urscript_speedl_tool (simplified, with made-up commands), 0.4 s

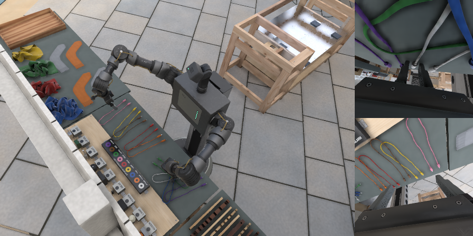R -324 1501 1117, 30 94 17, -49 0 87, 110. L 268 1728 677, 69 71 16, -23 0 97, 24. Base. Camera 1745, 8 83 56, 100 -9 0

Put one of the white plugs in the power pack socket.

right: speedl(in_tool([0.000, 0.000, 0.000, 0.00, 0.00, 0.00]), a=5)
right: rq_move(0)
left: speedl(in_tool([0.001, 0.000, 0.000, 0.00, 0.00, 0.00]), a=5)
left: rq_move(254)
set_base([0.000, 0.000, 0.000])
